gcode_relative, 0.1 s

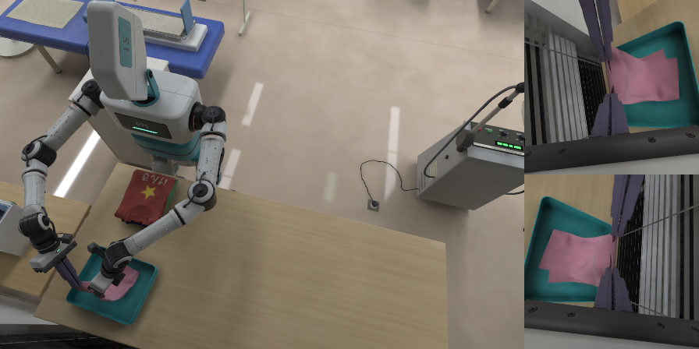R 709 -62 981, 48 37 -80, 86 -5 50, 3. L 714 35 981, 45 -39 -80, -87 4 -50, 2. Base. Camera 680 577 2100, -45 -10 -89, -26 97 2

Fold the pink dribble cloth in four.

T1 G91 G1 X-2.1 Y0.7 Z14.2 A0.0 B0.0 C0.0 S0.0
T2 G91 G1 X-2.4 Y1.2 Z14.4 A0.0 B0.0 C0.0 S0.0
